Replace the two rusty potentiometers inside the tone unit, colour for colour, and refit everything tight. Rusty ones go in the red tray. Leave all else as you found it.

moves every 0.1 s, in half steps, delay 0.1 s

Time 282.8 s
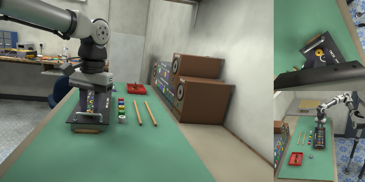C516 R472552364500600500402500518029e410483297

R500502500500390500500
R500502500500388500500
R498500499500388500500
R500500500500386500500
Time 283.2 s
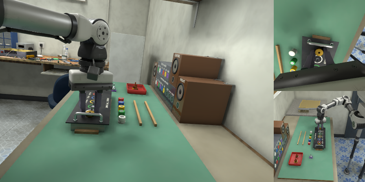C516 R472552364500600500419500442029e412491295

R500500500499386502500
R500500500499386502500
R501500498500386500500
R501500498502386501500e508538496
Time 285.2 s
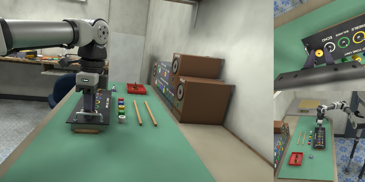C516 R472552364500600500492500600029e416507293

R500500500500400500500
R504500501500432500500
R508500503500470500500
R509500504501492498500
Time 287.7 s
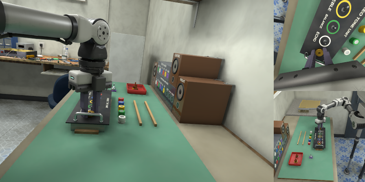C516 R472552363500600500575500566024e413495294

R499500502498614499500
R499500502498614499500
R497500500500614500500e494474508
R497500500500610500500e494490501
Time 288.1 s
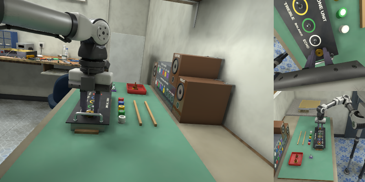C516 R472552363500600500599500488024e412488296

R497500500500598500500e501508498
R499500502500576500500e504518495
R499500502500542500500
hold
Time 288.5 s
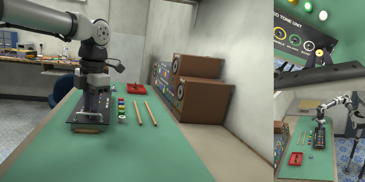C516 R473552363500600500568500427024e411489296

hold
R497500500498534499500
R497500500498570499500e498488503
R497500500498594499500e501506498
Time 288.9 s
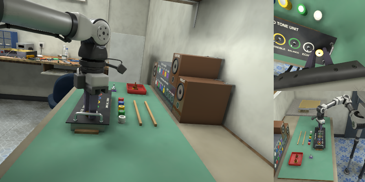C516 R473552363500600500556500417024e411488296

R497500500500604500500
R499500502500602500500e500494503
R497500500500586500500e504512498
R497500500500552500500
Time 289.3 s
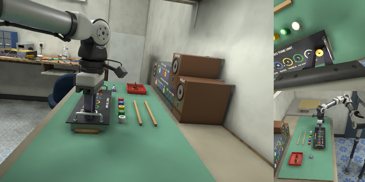C516 R473552363500600500488500401024e411487296

hold
hold
hold
R499500502499534502500
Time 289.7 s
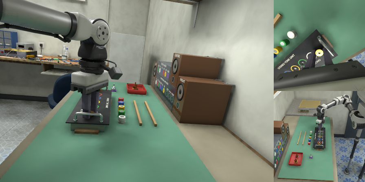C516 R473552363500600500465500406024e411489295

R499500502500572500500e499488504
R499500502498596499500e501506498
R497500500498604499500
R497500500500600500500e502512497
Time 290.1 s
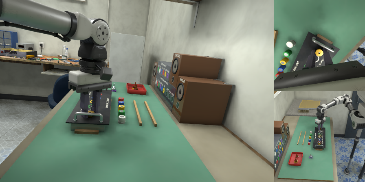C516 R473552363501600500429500430024e411488296

R499500502500586500500e505516496
R499500502500552500500
hold
hold
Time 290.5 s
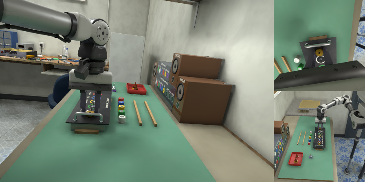C516 R472552363501600500402500482024e411489296

R499500502502500501500
hold
R499500502500500500510
R499500502500498500505
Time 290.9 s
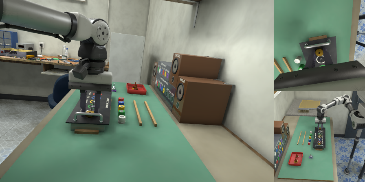C516 R472552363500600500401500484024e411488296

hold
hold
R500500500500496500500
R500500500500474500500
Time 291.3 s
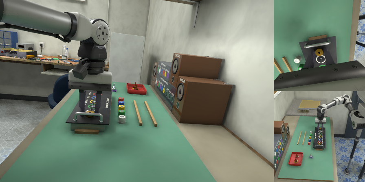C516 R472552364500600500401500483029e411488296

R500500500502446501500
R500500500500418503500
R500500500500400500500
R500500500500392500500
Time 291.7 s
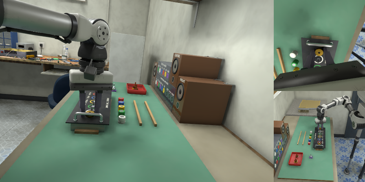C516 R472552364500600500414500450029e412492295

R498500499500390500500
R500500500500390500500
R503500500500390500500e509540494
R501500498500392500500
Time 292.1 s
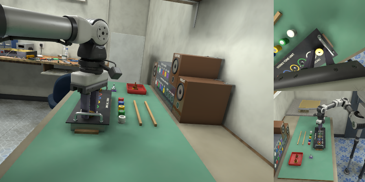C516 R472552364500600500476500403029e413498294

R501502498500392500500
R500500500500390500500
R503500500500390500500
R506500502502388501500e503504500
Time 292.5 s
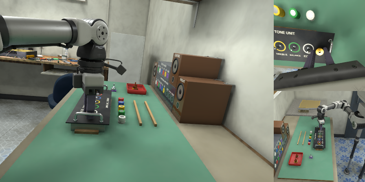C516 R471552363500600499552500415029e415505293

R508500503502386501500e500492500
R506500505503386502500e505498504
R502500501500388503500
R500500500502390501500e499492502
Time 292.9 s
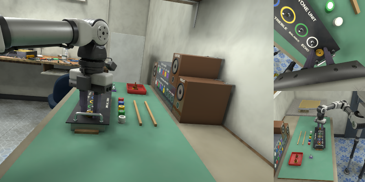C516 R472553364500600500598500479029e416506293

R500500500502392501500
R498500499500408500500
R500500500500428500500
R500500500500458500500
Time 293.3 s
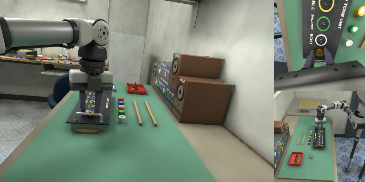C516 R472552363500600500586500552029e416506293

hold
hold
hold
R500500500500500500471
hold
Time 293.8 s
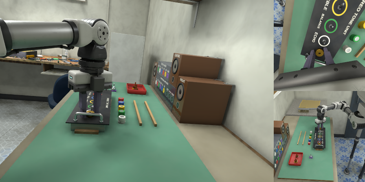C516 R472552363500600500575500567029e416508293

hold
hold
hold
hold
R500500500500520500500
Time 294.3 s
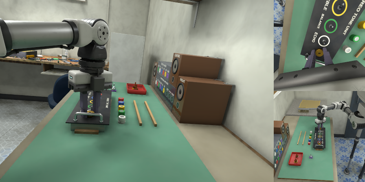C516 R472552364500600500574500567024e416508293

R500500500500554500500
R500500500500584500500
R500500500500600500500
R500500500500604500500
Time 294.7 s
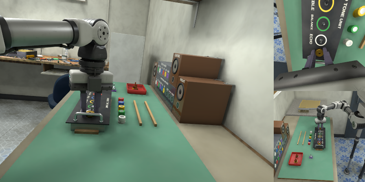C516 R472552364500600500593500537024e415505293

R500500500500596500500
R498500499500572500500
R498500499500536500500
hold
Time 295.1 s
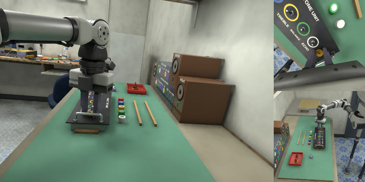C516 R473552364500600500596500473024e414500293

hold
R500500500500530500500
R500500500500560500500
R500500500500572500500
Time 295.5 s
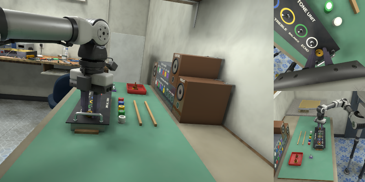C516 R473552364500600500593500462024e414499293

R500500500500570500500
R499500502500546500500
hold
hold
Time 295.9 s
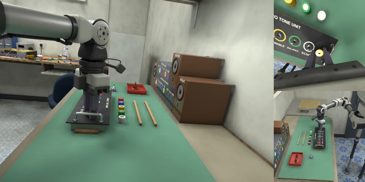C516 R473552363500600500568500426024e413495294

hold
R497500500499500502510
R497500500499500502504
hold
hold
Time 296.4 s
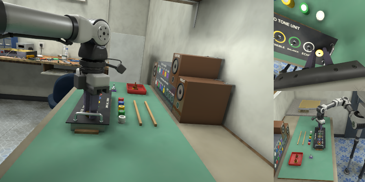C516 R473552364500600500566500425027e413495294

R502496497
R501486498
R500472500
R500460500
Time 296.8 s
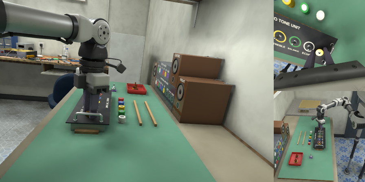C516 R472551363500600500566500425028e413495294

R500466500
R500482500
hold
hold
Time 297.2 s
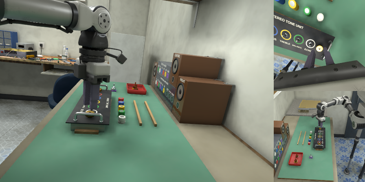C516 R472545363500600500566500425028e412492295

hold
R500500500500500500506
hold
hold
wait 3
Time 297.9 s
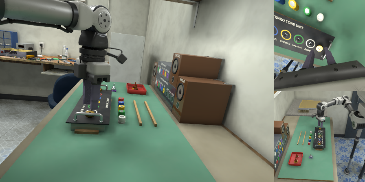C516 R472545363500600500566500425034e413492295

R508500506500496500500
R523500512500486500500
R542506521500480500500
R561514529500478500500
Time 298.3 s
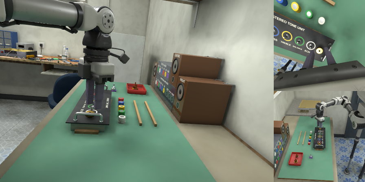C516 R476545365500600500571500430034e415492296

R572522534501478498500
R575526537501478498500
R563526533500478500500
R548522523500478500500
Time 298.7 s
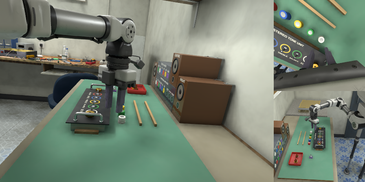C516 R490550373500600500582500442034e428495303

R528516513501482498500
R512508507
hold
hold
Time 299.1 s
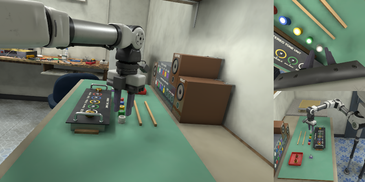C516 R495553375500600500587500451034e434498307

hold
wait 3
R500512500
R500522500
R500528500
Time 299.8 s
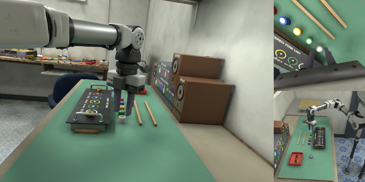C516 R495553375500600500587500451034e434498307

R500528500
R500522500
R500516500
R500508500
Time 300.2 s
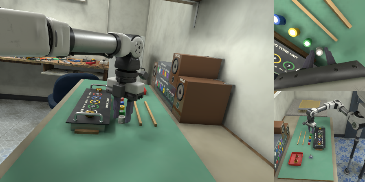C516 R495559375500600500587500451034e435501307

hold
hold
R500500500500500500466
hold
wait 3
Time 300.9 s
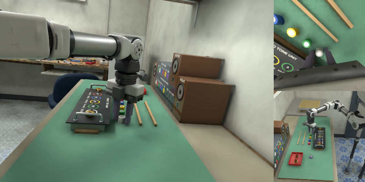C516 R495560375500600500587500451034e435501307

hold
R500498500
R500492500
R498484499
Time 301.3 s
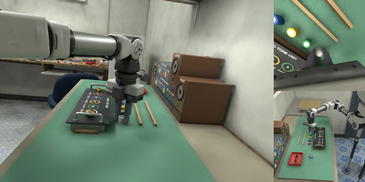C516 R495560375500600500587500451024e435501307

R487470498
R472454497
R448444493
R424442491
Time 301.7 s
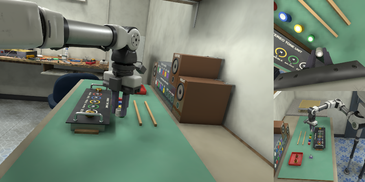C516 R491552375500600500587500451024e433498306

R414448488499500502500
R417458487
R432476491
R449488494
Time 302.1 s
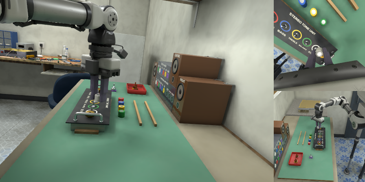C516 R474542372501600500587500451024e421492300

R474496498
hold
hold
R500500500
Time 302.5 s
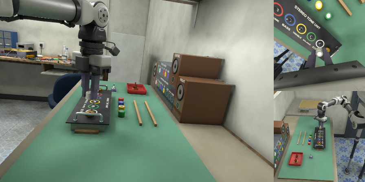C516 R470541372500600500587500451024e417491297

hold
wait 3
R506514502
R512526504
R512530504
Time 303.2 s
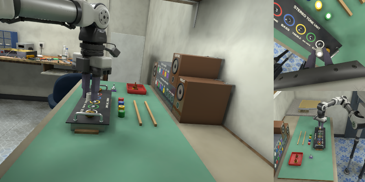C516 R470543372500600500587500451024e417491298

R508526503
R502520501
R500518500
R500514500
